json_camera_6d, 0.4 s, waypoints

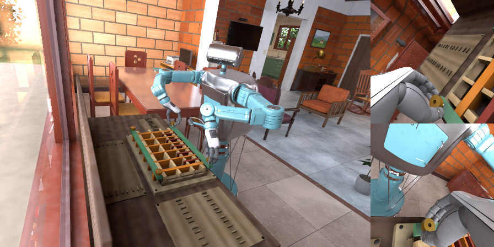R -75 -6 1264, -13 91 40, 97 20 -13, 23, tips 15 27 124, 24 65 125, 6 65 125. L 112 162 938, -7 91 41, -31 -41 86, 23, tips 14 -27 124, 24 -65 125, 6 -65 125. Base. Camera 586, 13 -91 -40
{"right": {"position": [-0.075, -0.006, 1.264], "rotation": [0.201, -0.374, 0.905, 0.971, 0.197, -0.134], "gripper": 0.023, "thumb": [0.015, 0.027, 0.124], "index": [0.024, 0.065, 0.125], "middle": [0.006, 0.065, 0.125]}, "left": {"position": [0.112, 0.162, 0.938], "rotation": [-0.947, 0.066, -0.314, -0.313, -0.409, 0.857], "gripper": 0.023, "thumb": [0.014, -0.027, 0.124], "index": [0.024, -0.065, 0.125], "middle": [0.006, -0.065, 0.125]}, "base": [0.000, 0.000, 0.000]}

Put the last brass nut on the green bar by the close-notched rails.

{"right": {"position": [-0.076, -0.002, 1.265], "rotation": [0.200, -0.368, 0.908, 0.971, 0.198, -0.134], "gripper": 0.009, "thumb": [0.015, 0.037, 0.122], "index": [0.023, 0.060, 0.124], "middle": [0.006, 0.060, 0.124]}, "left": {"position": [0.112, 0.165, 0.939], "rotation": [-0.947, 0.065, -0.314, -0.313, -0.409, 0.857], "gripper": 0.009, "thumb": [0.014, -0.036, 0.122], "index": [0.023, -0.062, 0.124], "middle": [0.006, -0.058, 0.123]}, "base": [0.000, 0.000, 0.000]}
